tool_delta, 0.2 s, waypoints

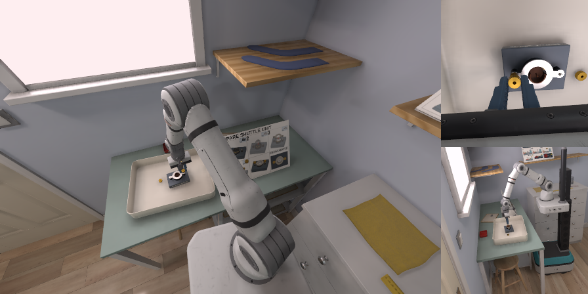R -214 748 498, 0 100 0, -91 0 -41, 19. Base. Head -14 48. Camera 828, 0 74 67, 100 0 0

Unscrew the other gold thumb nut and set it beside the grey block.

R500494491500500521493 B500500500 E500500
